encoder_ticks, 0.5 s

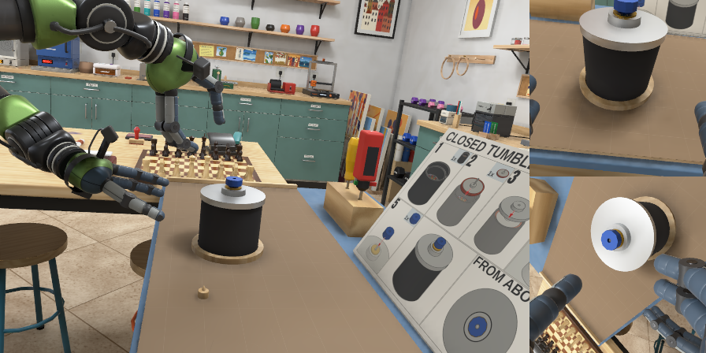R joints -21 -15 115 18 -30 155, 504 -41 231, 49 20 -85, -70 -49 -52, 60, tips 0 -39 145, 12 38 147, -12 38 147. L joints -40 -18 81 150 -13 -49, 440 -4 99, 93 -9 -35, -10 -100 0, 126, tips 0 75 145, 12 -74 147, -12 -74 147. Torso joints 812. Camera 385 -754 354, 30 92 -26, 95 -28 11
1814,1877,3356,2253,1709,3815,60,0,-39,145,12,38,147,-12,38,147,1588,1843,2968,3754,1897,1488,126,0,75,145,12,-74,147,-12,-74,147,812

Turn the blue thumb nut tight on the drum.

done
